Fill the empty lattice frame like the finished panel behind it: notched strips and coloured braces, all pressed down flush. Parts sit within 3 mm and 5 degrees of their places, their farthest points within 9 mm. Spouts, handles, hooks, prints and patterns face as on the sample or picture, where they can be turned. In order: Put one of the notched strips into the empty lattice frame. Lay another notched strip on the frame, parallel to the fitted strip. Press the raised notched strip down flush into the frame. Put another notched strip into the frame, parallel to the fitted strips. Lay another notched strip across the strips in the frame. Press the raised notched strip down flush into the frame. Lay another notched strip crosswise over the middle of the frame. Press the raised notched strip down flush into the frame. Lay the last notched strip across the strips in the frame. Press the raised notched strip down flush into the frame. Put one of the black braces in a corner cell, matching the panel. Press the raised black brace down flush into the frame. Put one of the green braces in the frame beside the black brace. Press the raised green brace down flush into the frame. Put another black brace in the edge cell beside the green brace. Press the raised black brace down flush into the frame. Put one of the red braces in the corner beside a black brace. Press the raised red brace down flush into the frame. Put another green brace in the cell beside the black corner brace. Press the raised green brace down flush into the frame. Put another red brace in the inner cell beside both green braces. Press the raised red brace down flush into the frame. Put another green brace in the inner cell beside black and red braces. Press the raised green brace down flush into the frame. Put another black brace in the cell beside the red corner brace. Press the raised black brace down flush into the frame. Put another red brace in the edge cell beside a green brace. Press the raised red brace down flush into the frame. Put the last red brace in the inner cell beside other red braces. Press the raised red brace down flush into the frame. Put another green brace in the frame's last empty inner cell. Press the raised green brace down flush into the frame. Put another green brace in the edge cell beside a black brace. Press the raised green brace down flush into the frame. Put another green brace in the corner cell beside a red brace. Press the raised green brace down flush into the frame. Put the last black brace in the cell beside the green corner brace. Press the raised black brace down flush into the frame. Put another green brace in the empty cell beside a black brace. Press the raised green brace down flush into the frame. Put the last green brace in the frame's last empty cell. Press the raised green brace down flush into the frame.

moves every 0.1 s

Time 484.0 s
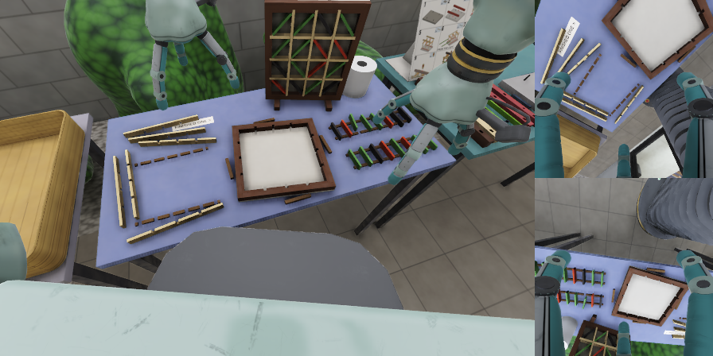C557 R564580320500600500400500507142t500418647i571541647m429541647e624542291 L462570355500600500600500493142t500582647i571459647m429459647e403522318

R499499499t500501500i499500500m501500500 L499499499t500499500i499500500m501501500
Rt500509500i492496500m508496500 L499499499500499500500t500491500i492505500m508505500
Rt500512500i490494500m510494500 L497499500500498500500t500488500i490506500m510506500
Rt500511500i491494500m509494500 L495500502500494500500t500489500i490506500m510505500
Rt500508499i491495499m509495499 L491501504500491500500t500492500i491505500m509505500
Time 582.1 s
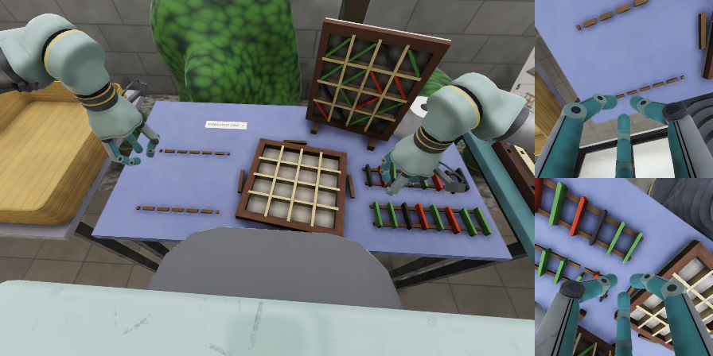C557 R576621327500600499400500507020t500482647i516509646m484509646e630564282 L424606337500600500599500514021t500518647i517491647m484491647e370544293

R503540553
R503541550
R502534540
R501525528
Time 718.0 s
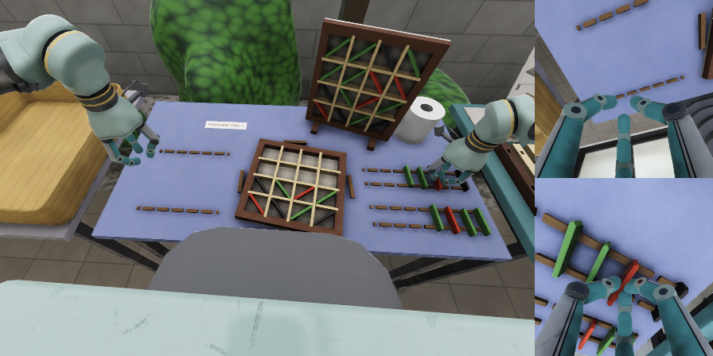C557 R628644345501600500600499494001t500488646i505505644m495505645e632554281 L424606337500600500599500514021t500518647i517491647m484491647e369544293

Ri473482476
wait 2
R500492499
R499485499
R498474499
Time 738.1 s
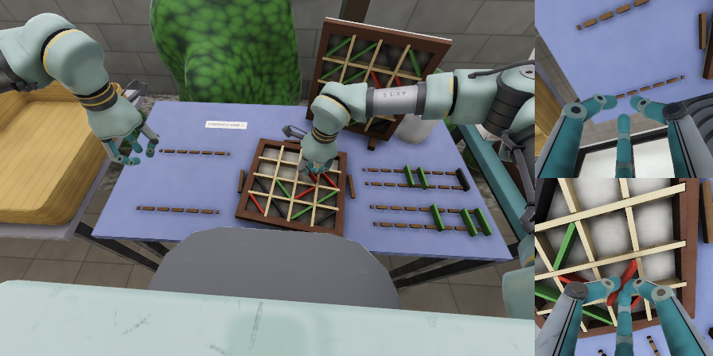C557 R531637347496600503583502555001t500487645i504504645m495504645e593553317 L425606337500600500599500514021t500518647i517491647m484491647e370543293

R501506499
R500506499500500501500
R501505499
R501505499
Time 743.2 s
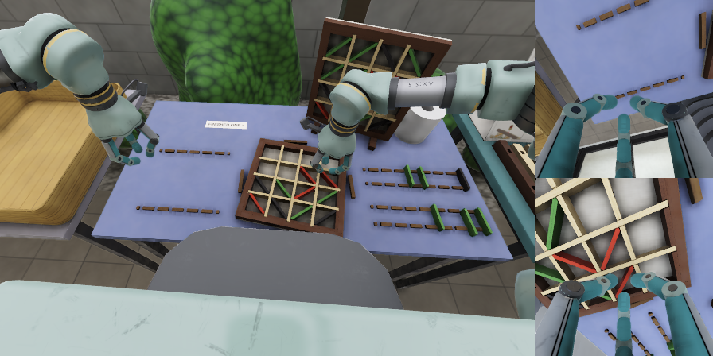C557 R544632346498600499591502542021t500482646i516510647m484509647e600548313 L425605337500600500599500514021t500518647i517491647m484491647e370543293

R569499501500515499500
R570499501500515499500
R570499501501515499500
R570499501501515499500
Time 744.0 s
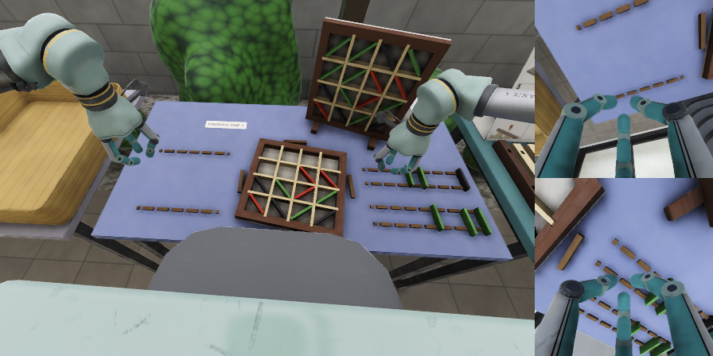C557 R589633347499600500600501509021t500481646i516509647m484509647e624548293 L424605337500600500599500514021t500518647i517491647m484491647e369543293

R566512500500515499500
R557512500500513499500
R543510500500510499500
R527506500
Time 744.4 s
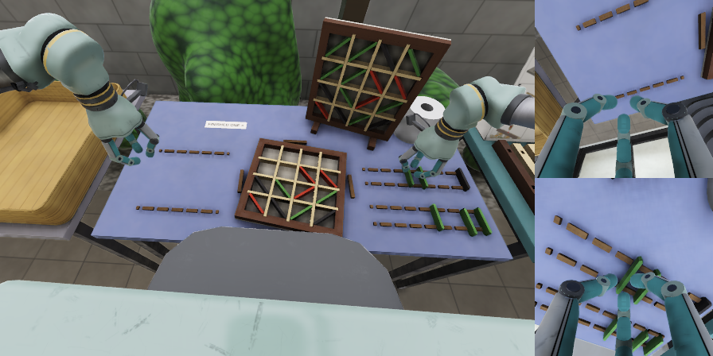C557 R607637348500600500600500495021t500481646i516509647m484509647e629551286 L424605337500600500599500514021t500518647i517491647m484491647e369543293

R513502500
hold
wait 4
R499498499
R498498499
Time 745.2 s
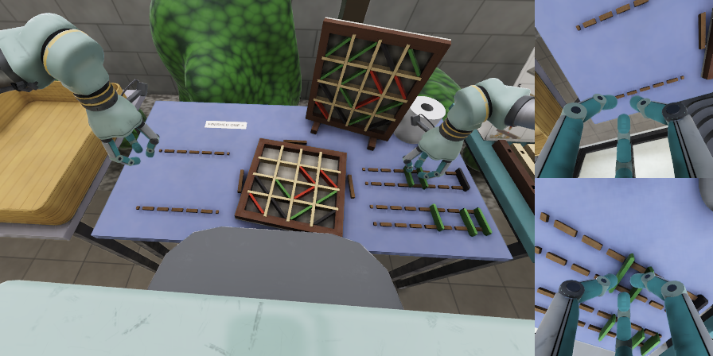C557 R609637348500600500600500494021t500481646i516509647m484509647e629551285 L424605337500600500599500514021t500518647i517491647m484491647e369543293

hold
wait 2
R500499499
hold
R500502499500501500500
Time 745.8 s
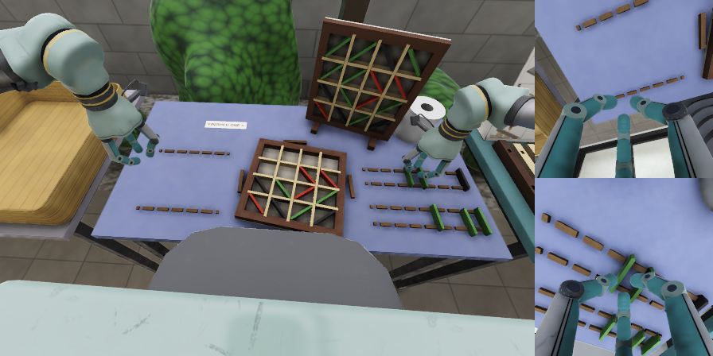C557 R609637348500600500600500494021t500481646i516509647m484509647e629551285 L424605337500600500599500514021t500518647i517491647m484491647e369543293

R499506499500502500500
R499511499
R499515499
R500515499
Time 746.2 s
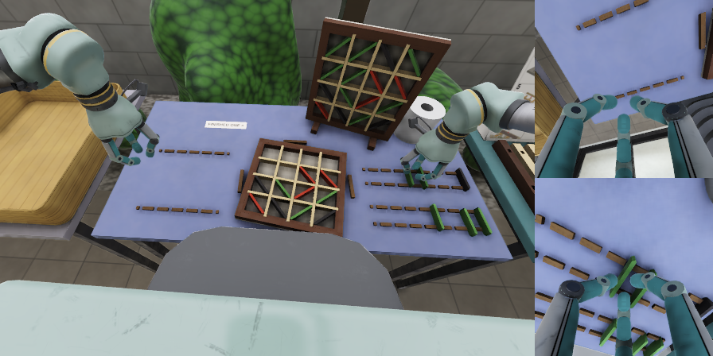C557 R608641348500600500600500492021t500481646i516509647m484509647e629553286 L424605337500600500599500514021t500518647i517491647m484491647e369543293

R500512499
R500507499
hold
R500500499
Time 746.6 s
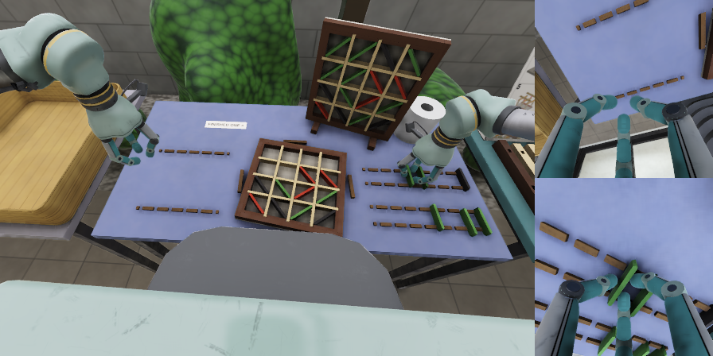C557 R608644348500600500600500492021t500481646i516509647m484509647e628555287 L424605337500600500599500514021t500518647i517491647m484491647e369543293

hold
Rt500505500i496497500m505497500
hold
Rt500505500i495497500m505497500
Rt500505500i495497500m505497500
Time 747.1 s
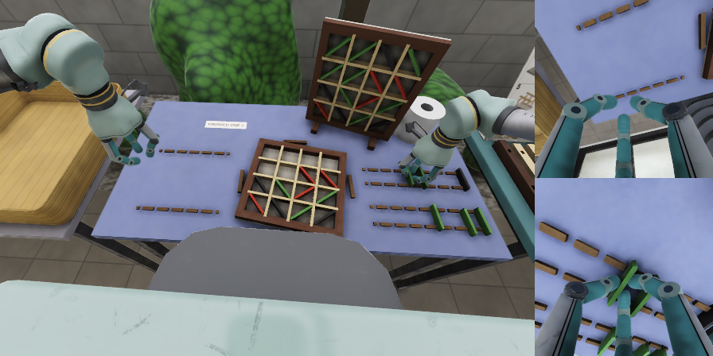C557 R608644348500600500600500492013t500486647i513507647m488507647e628555287 L424605337500600500599500514021t500518647i517491647m484491647e369543293

Rt500499500i495497500m501499500
Ri495497499
Rt500499499i494496499
Rt500509497i493495496m509494495
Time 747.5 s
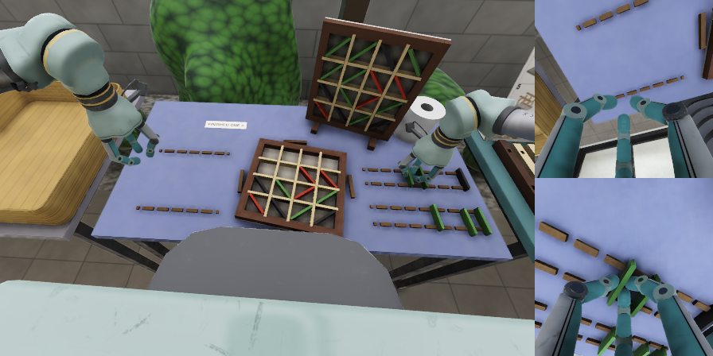C557 R608644348500600500600500492009t500484647i508505647m489506647e628555287 L424605337500600500599500514021t500518647i517491647m484491647e369543293

Rt500520490i483489487m521487486
Rt500528483i474484476m530482475
Rt500528482i473482474m528482475
Ri472482473m528482474
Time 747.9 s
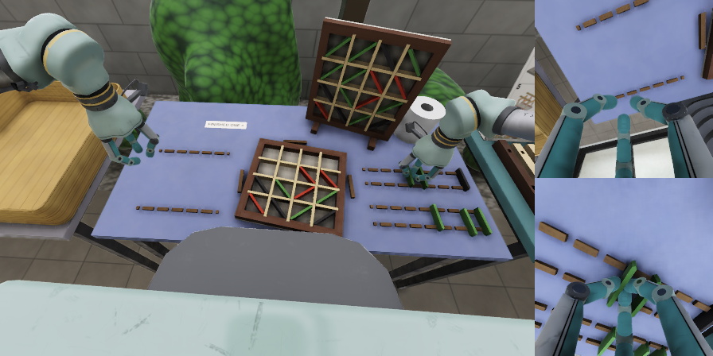C557 R608644348500600500600500492001t500488646i505505645m495505645e628555287 L424605337500600500599500514021t500518647i517491647m484491647e369543293

Rt500526483
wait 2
R499492499
R499485499
R498474499501501501500
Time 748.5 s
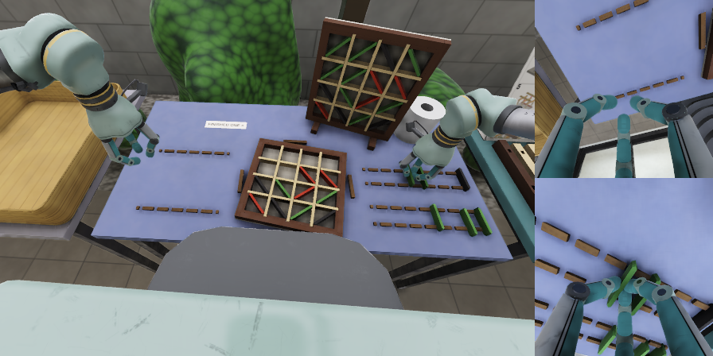C557 R608643348500600500600500492001t500488646i505505645m495505645e628554286 L424605337500600500599500514021t500518647i517491647m484491647e369543293

R496468499500502501500
R485470499500505500500
R471476499500508500500e495487510
R453486499500513500500e488492517
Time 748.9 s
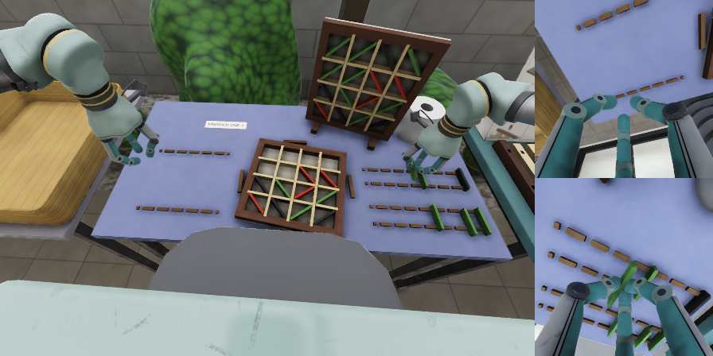C557 R605634348500600500599500487001t500488646i505505645m495505645e629550286 L424605337500600500599500514021t500518647i517491647m484491647e369543293

R439492500500517500500
R430497500500520500500
R427498500500521500500
R426499499500521501500
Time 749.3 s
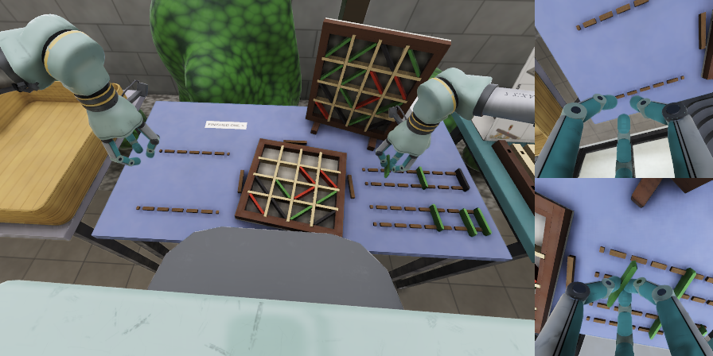C557 R584632348500600500595500468001t500488646i505505645m495505645e623549294 L424606337500600500599500514021t500518647i517491647m484491647e369543293

R426499499500521501500
R426499500500521501500
R427499500500521501500
R427499500501521501500
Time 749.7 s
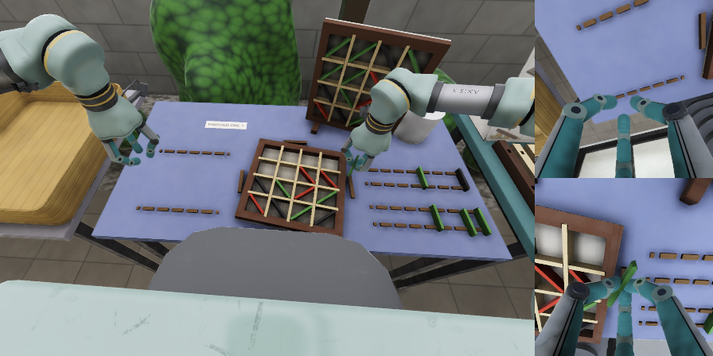C557 R560632349499600500584501447001t500488646i505505645m495505645e612552305 L424606337500600500599500514021t500518647i517491647m484491647e369543293

R427499499501521501500
R427501499501521501500
R427503499500521501500
R430505500500521500500
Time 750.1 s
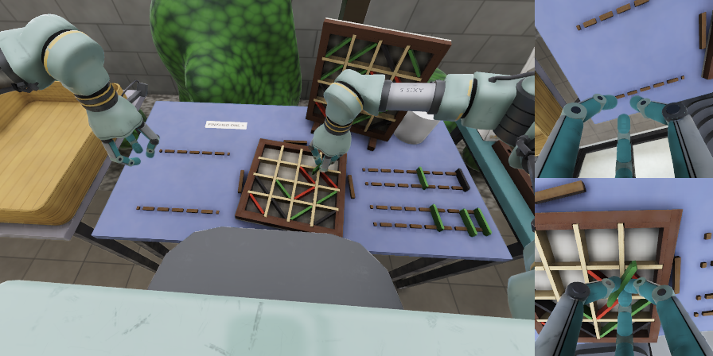C557 R536633349499600501570502428001t500488646i505505645m495505645e596556315 L424606337500600500599500514021t500518647i517491647m484491647e370543293

R434506500500519500500
R448505500501516500500
R463503499501511501500
R480501498
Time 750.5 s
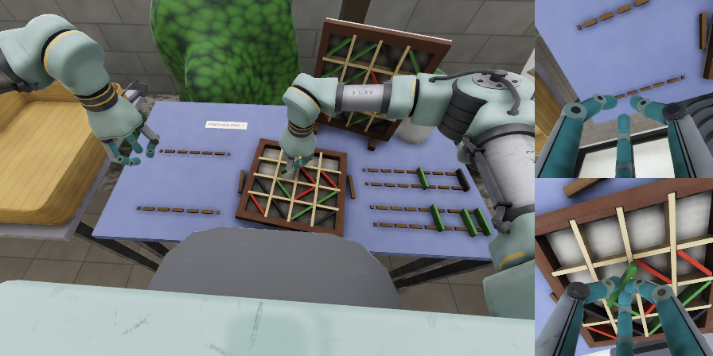C557 R517635349499600501555502416001t500488646i505505645m495505645e581560321 L425606337500600500599500514021t500518647i517491647m484491647e370543292

R492500499
R499499499500501500500
hold
hold
